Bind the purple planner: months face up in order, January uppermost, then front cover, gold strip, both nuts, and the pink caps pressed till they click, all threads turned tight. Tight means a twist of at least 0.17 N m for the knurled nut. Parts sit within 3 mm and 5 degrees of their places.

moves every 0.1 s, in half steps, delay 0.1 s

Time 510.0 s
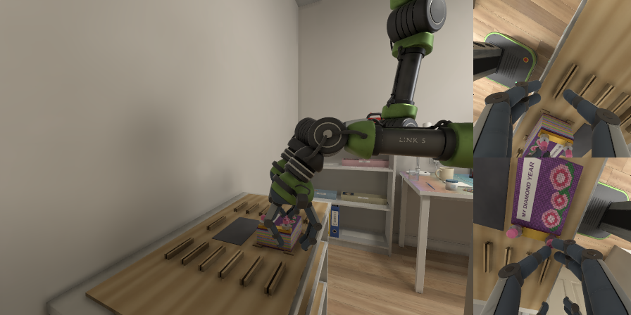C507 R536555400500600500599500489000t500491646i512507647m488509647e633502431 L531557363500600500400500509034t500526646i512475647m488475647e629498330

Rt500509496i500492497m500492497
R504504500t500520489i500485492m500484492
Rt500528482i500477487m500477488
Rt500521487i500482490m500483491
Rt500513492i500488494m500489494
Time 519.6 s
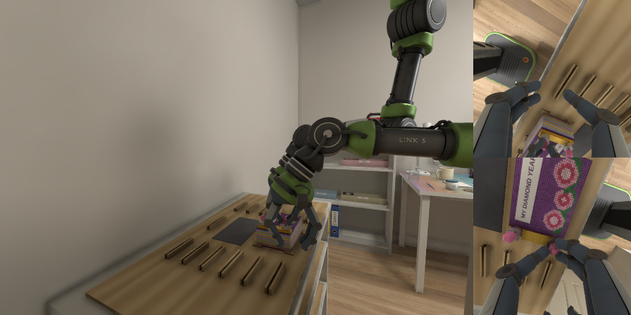C507 R535559400500600500599500489007t500487646i512512647m488511647e632501431 L531557363500600500400500509034t500526646i512475647m488475647e629498330

hold
hold
R502496499
hold
hold
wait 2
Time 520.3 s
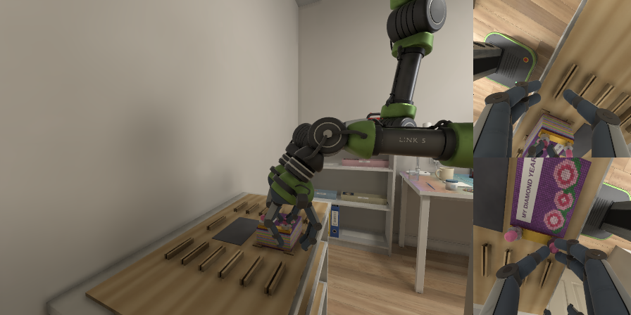C507 R535558400500600500599500489006t500488646i512512647m488511647e632501431 L531557363500600500400500509034t500526646i512475647m488475647e629498330

Rt500501500i500499500m500499500
Rt500499500i500500501m500501500
Rt500498500i500502500m500502500
R503496501t500499500i500500499m500501500
R503482501500502500500t500499500i500502499m500501500
R504464505500504500500t500497500i500503500m500503500
R513442518500512500500t500488500i500512500m500511500
R522430538500522500500t500485500i500514500m500515500
R535440561500534500500
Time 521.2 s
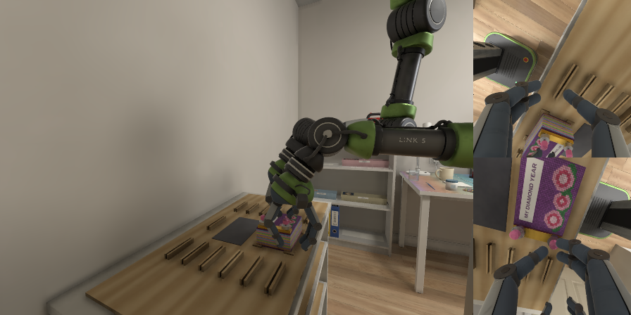C507 R535553401500600500599500487015t500483646i512516647m488515646e632501431 L531557363500600500400500509034t500526646i512475647m488475647e629498330

R541460576500542500500
R546480587500546500500
R546486587500548500500
R545488585502548499500
R543488579502546499500
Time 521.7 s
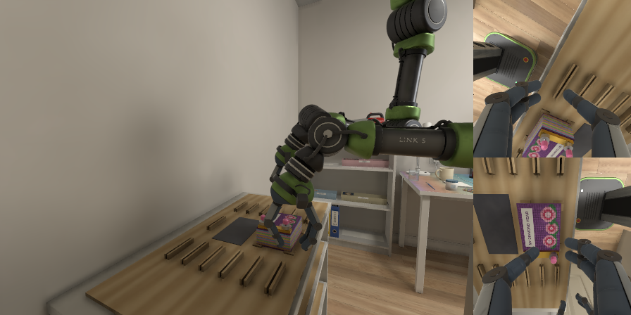C507 R543545417500600499591500458039t500471646i512528646m488527647e640503435 L531557363500600500400500509034t500526646i512475647m488475647e629498330

R534492564502538499500
R525494546502526499500
R515496524502514499500
hold
hold
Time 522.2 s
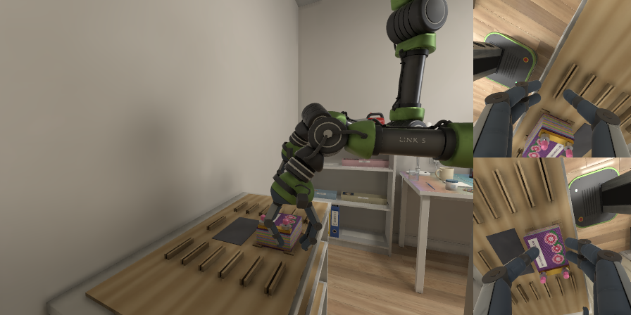C507 R550543430500600500577500437039t500471646i512528646m488528647e646503438 L531557363500600500400500509034t500526646i512475647m488475647e629498330

hold
hold
hold
hold
hold
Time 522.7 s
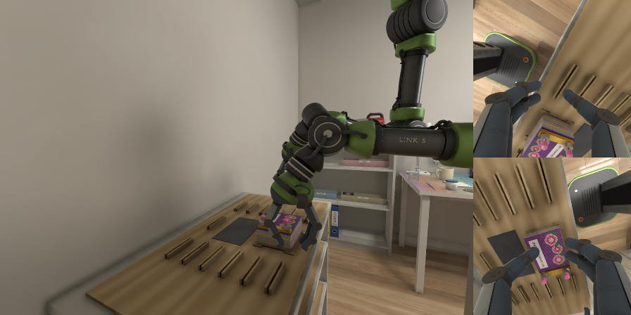C507 R550543430500600500577500436039t500471646i512528646m488528647e646503438 L531557363500600500400500509034t500526646i512475647m488475647e629498330

hold
hold
hold
hold
hold
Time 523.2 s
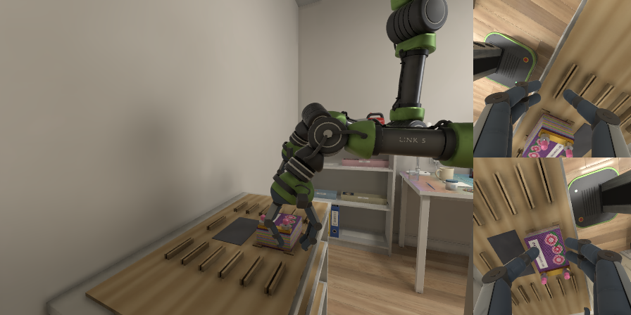C507 R550543430500600500577500436039t500471646i512528646m488528647e646503438 L531557363500600500400500509034t500526646i512475647m488475647e629498330

done
